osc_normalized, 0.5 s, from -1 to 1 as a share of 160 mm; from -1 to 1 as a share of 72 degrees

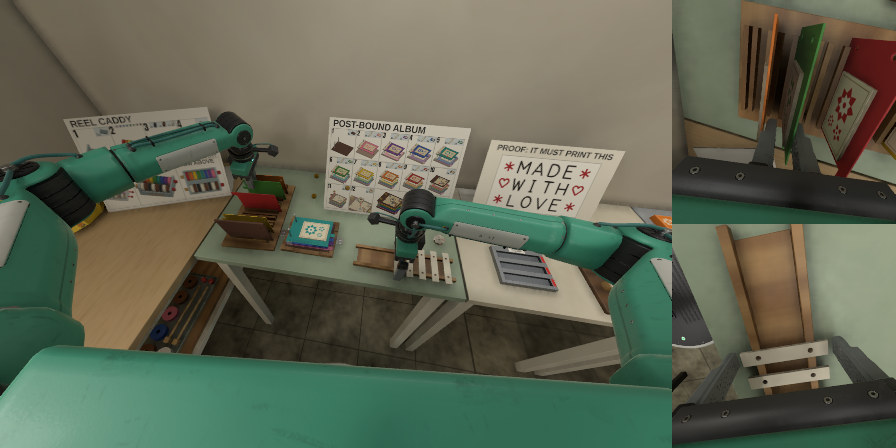R 483 -155 823, 1 -1 -100, 99 -13 1, 110. L 713 327 890, 16 11 -98, -99 4 -15, 18. Camera 133 5 1390, 64 4 -77, 6 -100 0

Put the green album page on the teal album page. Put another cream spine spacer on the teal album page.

[-0.002, 0.001, -0.005, 0.000, 0.000, 0.000, -0.74, 0.000, 0.000, 0.002, 0.000, 0.000, 0.000, 0.97]
